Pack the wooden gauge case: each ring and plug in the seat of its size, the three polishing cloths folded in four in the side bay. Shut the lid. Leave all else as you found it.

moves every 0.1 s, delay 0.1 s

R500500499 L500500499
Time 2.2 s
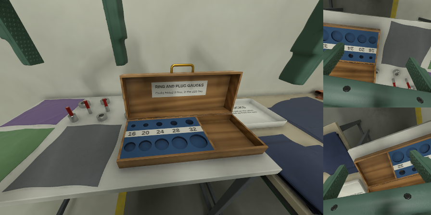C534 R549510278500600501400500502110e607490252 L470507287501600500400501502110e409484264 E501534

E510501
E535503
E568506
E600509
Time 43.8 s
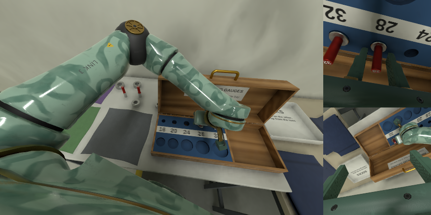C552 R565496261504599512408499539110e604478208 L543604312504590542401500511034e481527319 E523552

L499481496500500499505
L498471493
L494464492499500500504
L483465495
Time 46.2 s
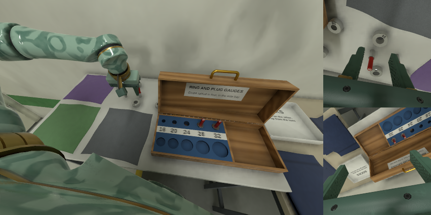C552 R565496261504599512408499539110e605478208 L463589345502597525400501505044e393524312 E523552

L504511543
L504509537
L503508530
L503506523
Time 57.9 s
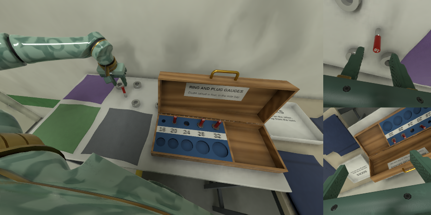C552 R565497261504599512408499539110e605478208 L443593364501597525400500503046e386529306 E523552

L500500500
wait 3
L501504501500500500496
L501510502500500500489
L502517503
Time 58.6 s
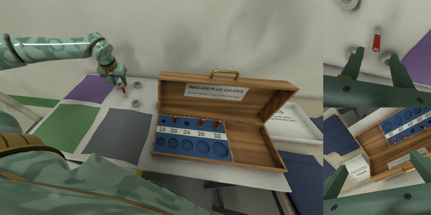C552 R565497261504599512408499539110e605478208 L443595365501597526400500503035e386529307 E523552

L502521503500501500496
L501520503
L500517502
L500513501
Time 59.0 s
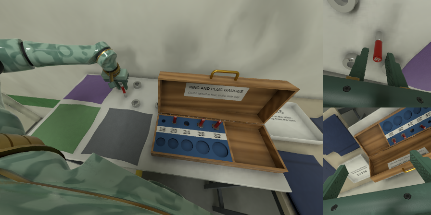C552 R565497261504599512408499539110e605478208 L443603366501597525400500504031e388532309 E523552

L500509500
hold
L500501499501500500497
hold
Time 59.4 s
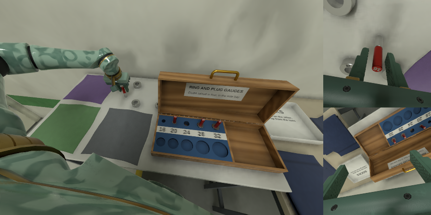C552 R565497261504599512408499539110e605478208 L443607366501597526400500504031e388532309 E523552

hold
hold
hold
L500499500500500500473
hold
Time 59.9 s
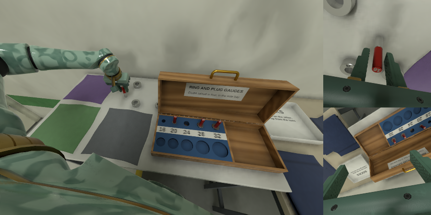C552 R565497261504599512408499539110e605478208 L443607366501596526400500504016e388532309 E523552

hold
hold
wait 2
L500491499
L499481497
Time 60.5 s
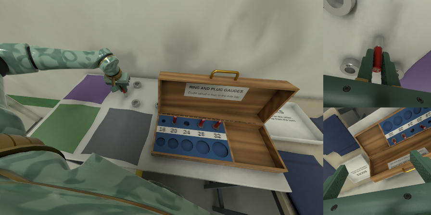C552 R565497261504599512408499539110e605478208 L443605366501596526400500504015e388532309 E523552

L499471495
L501464492
Re500500501 L506465484e496488494
L512470475499501501500
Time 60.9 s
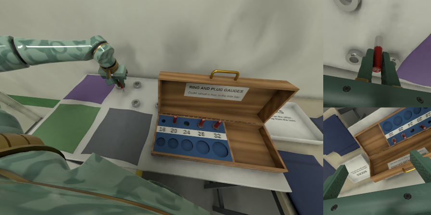C552 R565497261504599512408499539110e605478208 L444592362502596527400500504015e386528306 E523552

L518482467499502501500
L522492462499502500500
L523497460499502500500
L523497460499503500500
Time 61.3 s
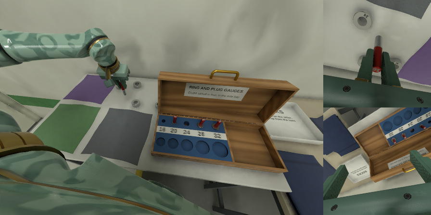C552 R565497261504599512408499539110e605478208 L453587347501597526400499507015e386526306 E523552

L526498461
L529498463500502499500
L531499467499502499500
L534499469e530486521
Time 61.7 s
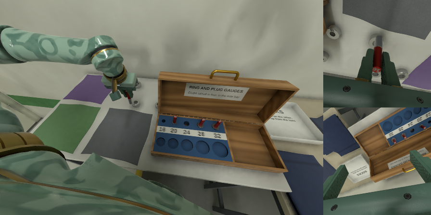C552 R565497261504599512408499539110e605478208 L465586332502597526400500510015e392523311 E523552

L536500472499501500500
L538500474500502500500
L540501476
L541501479
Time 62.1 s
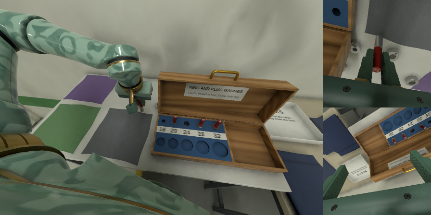C552 R565497261504599512408499539110e605478208 L480587322502597526401499512015e410518321 E523552

L542502485
L541505490
L533510495
L524514498
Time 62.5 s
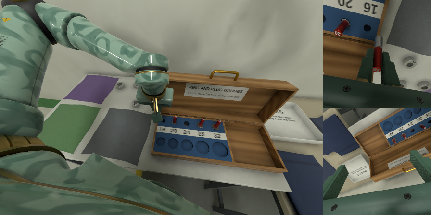C552 R565497261504599512408499539110e605478208 L496589317502597525401499512015e430518327 E523552

L514515500
L506514500
L502508500
hold
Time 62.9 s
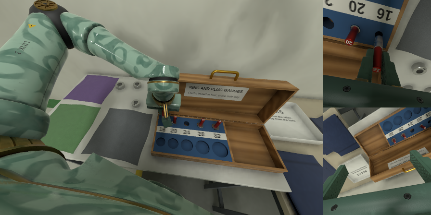C552 R565497261504599512408499539110e605478208 L500594317503597525401500512015e435521329 E523552

hold
hold
L500501499
L500502499
L500503500
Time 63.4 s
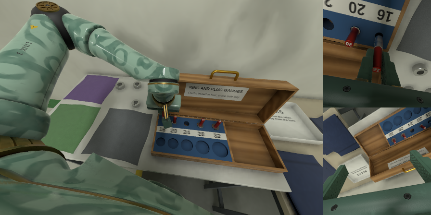C552 R565497261504599512408499539110e605478208 L501595317503597525401500512015e435522329 E523552

L500503500
L500503500
L500503499
L500504499
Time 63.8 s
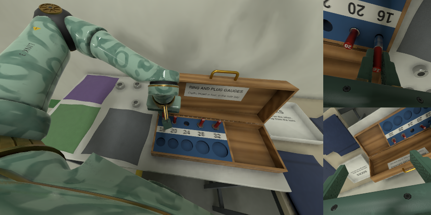C552 R565497261504599512408499539110e605478208 L501597317503597525401500512015e435523329 E523552

L500505499
L500505500
L499505500
L499505500
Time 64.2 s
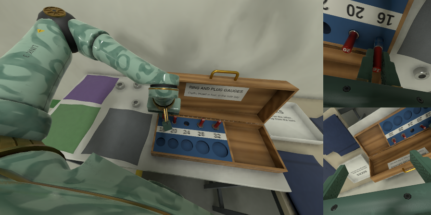C552 R565497261504599512408499539110e605478208 L501599317503597525401500512015e436524329 E523552

L500505499
L500505499
L500505499
L500505500
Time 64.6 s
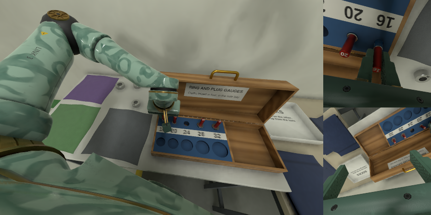C552 R565497261504599512408499539110e605478208 L501602317503597525401500512015e436526329 E523552

L500505500
L500505499
L500505499
L500505499
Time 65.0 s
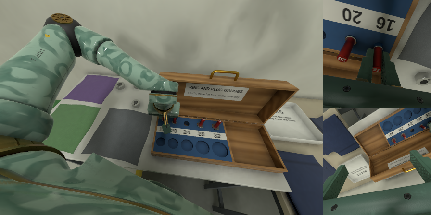C552 R565497261504599512408499539110e605478208 L501604317503597526401500512015e437527330 E523552

L500505499
L500505499
L500499500
hold
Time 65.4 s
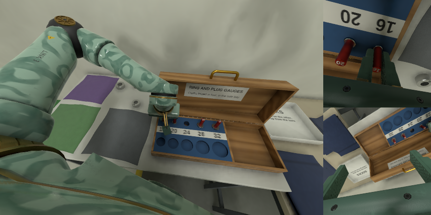C552 R565497261504599512408499539110e605478208 L501605317503597526401500512015e437528330 E523552

hold
hold
hold
hold
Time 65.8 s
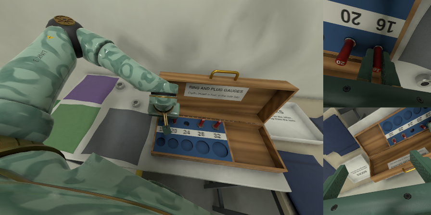C552 R565497261504599512408499539110e605478208 L501605317503597525401500512015e437528330 E523552

L500500499500500500518
hold
hold
hold
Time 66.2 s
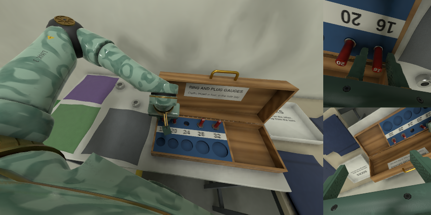C552 R565497261504599512408499539110e605478208 L501605317503597525401500512033e437528330 E523552

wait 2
L499491498
L498482496500500500507
L496472494
L492467494499498500508
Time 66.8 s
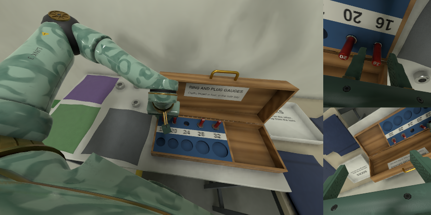C552 R565497261504599512408499539110e605478208 L500598316503597525401500512040e435524329 E523552

L481472498498492500500
L470482503496487499506
L464491507495485499500
L464497508495485500504
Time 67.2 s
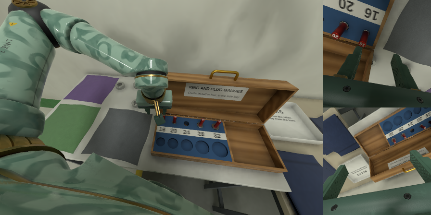C552 R565497261504599512408499539110e605478208 L489590316501598521400502496052e422520326 E523552

L467499508496484500500
L472500509497484500504
L477501510497484500500
L480502511497483499500
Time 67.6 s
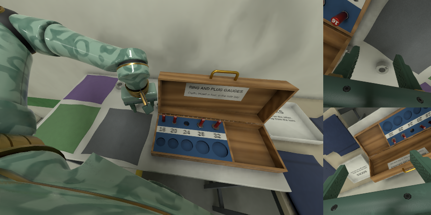C552 R565497261504599512408499539110e605478208 L477590320497599515404502473060e408522321 E523552

L482502511497483499500
L484502510497484499505
L486502511498484499500
L488502511498484499500
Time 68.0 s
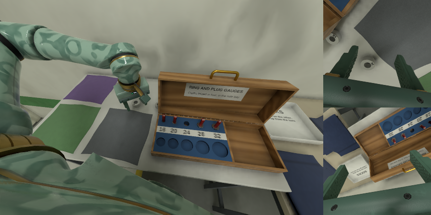C552 R565497261504599512408499539110e605478208 L470591325497599510413502451065e400525318 E523552

L489502511498484499500
L490502511499484499504
L490503511499484499500
L491503511498484498500
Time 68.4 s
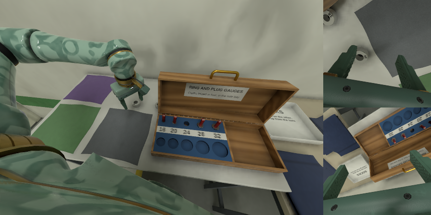C552 R565497261504599512408499539110e605478208 L465592330496600506427502431069e397528315 E523552

L491503512498484498500
L491503512499484499503
L492504512499484499500
L493504512499484498500
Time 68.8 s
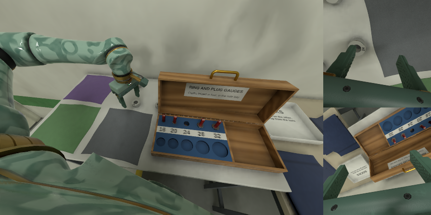C552 R565497261504599512408499539110e605478208 L462594335498600503446501416072e394530314 E523552

L494506513499484498500
L495508514499484499503
L497512517499484499500
L499515518499485499500
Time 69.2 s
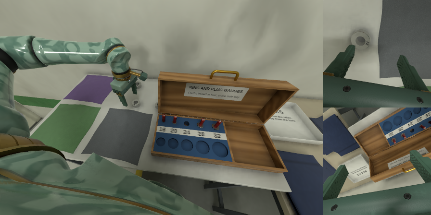C552 R565497261504599512408499539110e605478208 L460597341500600500467500405075e394532314 E523552

L502518518500487499500
L504518517501489500500
L504515513501492500500
L504511509500495500500
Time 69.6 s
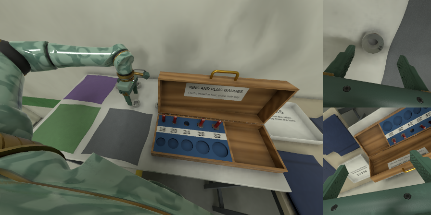C552 R565497261504599512408499539110e605478208 L461605348500600500484500401075e397535317 E523552

L502505505
hold
L500500500501500500500
hold
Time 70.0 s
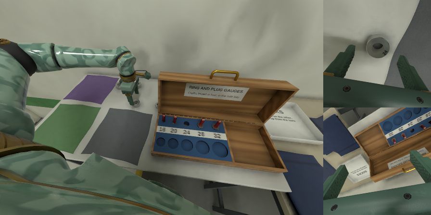C552 R565497261504599512408499539110e605478208 L461606350500600500486500401075e399536318 E523552

hold
L499505499
L499512498500500500491
L499517498
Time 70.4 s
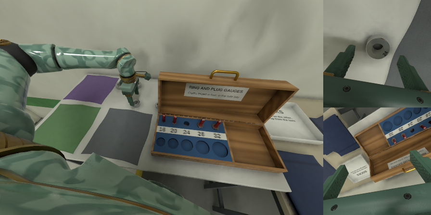C552 R565497261504599512408499539110e605478208 L461609350500600500486500401066e399537318 E523552

L500518498500500500494
L500515499
L500511499
L500505500
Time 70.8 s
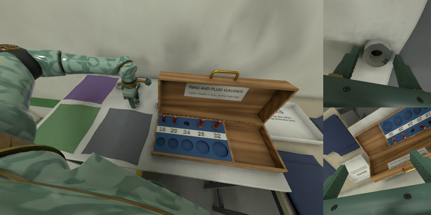C552 R565497261504599512408499539110e605478208 L461616349500600500486500401060e399540318 E523552

L500502500
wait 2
L500499499500500500460
L500499499500500500460
L500499500500500500460
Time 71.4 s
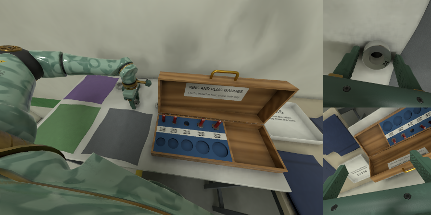C552 R565497261504599512408499539110e605478208 L461616349500600500486500401060e400540318 E523552

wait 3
L500500499500500500490
L500500499500500500490
L500500499500500500490
hold
hold
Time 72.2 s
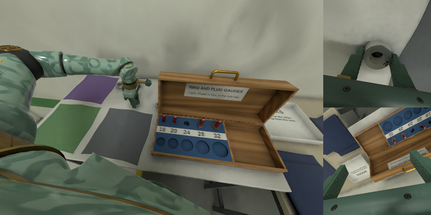C552 R565497261504599512408499539110e605478208 L461616349500600500486500401046e400540318 E523552

L499492498
L499482497
L499471494
L500465488
L501468478
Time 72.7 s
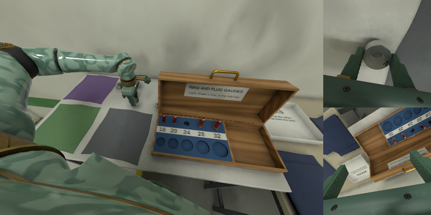C552 R565497261504599512408499539110e605478208 L461608347500600500486500401046e397536316 E523552

L503474468e491488493
L504481461500499500500e491491493
L506486458
L509489457
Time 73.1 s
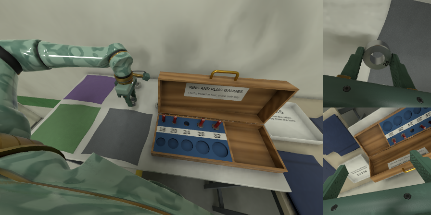C552 R565497261504599512408499539110e605478208 L462598333500600501486501401046e393532313 E523552

L512490459
L518492462
L525493464
L530496468
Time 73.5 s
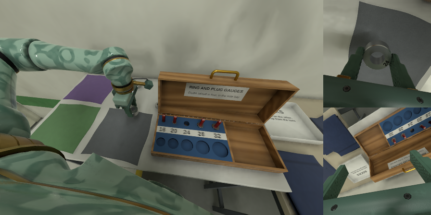C552 R565497261504599512408499539110e605478208 L469594317500600501487501401046e399531317 E523552

L534498473
L538499477
L540500479
L541500481
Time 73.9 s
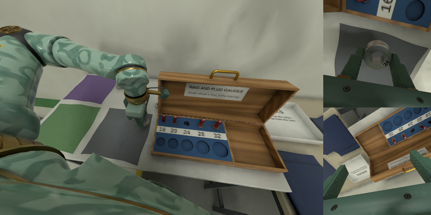C552 R565497261504599512408499539110e605478208 L483594306499600500486500401046e417531326 E523552

L542500481e550500513
L541500481
L541500481
L541500481
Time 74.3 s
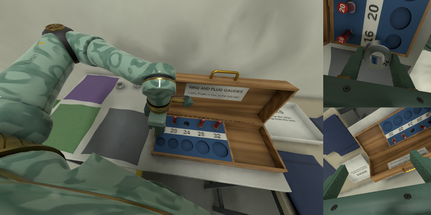C552 R565497261504599512408499539110e605478208 L500594298499600500486500401046e439532330 E523552

L541501481
L540504482
L536507483
L527514487
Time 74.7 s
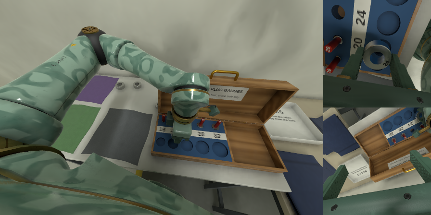C552 R565497261504599512408499539110e605478208 L517596291499600500487500401046e459534329 E523552

L516519492
L509518496500500498500
L504513497
L502507498
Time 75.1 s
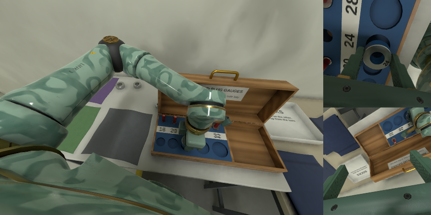C552 R565497261504599512408499539110e605478208 L523603288500600500486500401046e464539327 E523552

hold
hold
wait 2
L500500500
L500501501
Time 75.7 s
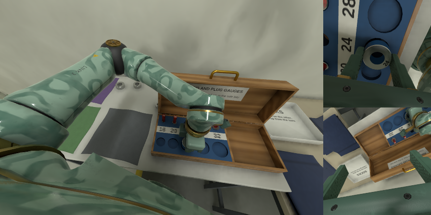C552 R565497261504599512408499539110e605478208 L524604288501600500487500401046e464540327 E523552

L500502500
L500503500
L500503499
L500503499
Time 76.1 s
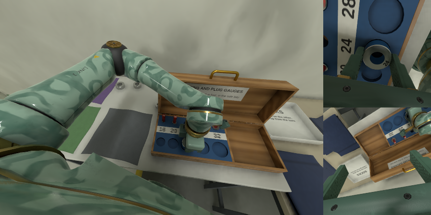C552 R565497261504599512408499539110e605478208 L524606288501600500487500401046e464541327 E523552

L500503500
L500504500
L499504500
L499504499
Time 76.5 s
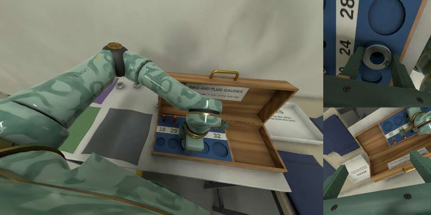C552 R565497261504599512408499539110e605478208 L524608288501600500487500401046e464542327 E523552

L500503499
L500502499
L500499500
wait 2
L499499499
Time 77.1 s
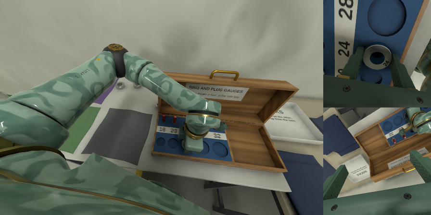C552 R565497261504599512408499539110e605478208 L524609288501600500487500401046e464542327 E523552

hold
hold
L500500500500500500513
hold
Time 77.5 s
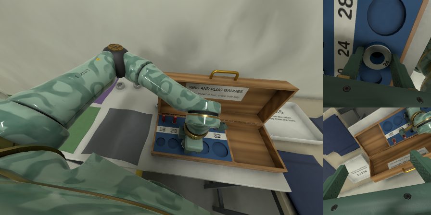C552 R565497261504599512408499539110e605478208 L524609288501600500487500401050e464543327 E523552

hold
hold
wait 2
L499491500
L498481500500500500504
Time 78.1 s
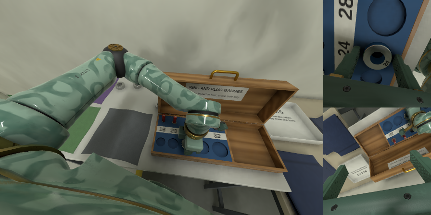C552 R565497261504599512408499539110e605478208 L524608288501600500487500401059e464542327 E523552

L495471501
L490467503500500500505
L478473508
L466483513500500501500
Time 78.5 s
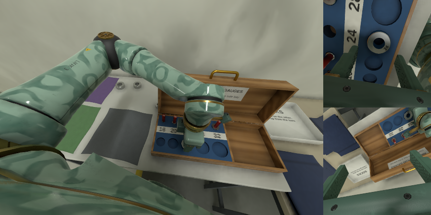C552 R565497261504599512408499539110e605478208 L519595290501600500486500401065e458534329 E523552

L459493516
L457498517
L457499517
L457499517500500501504
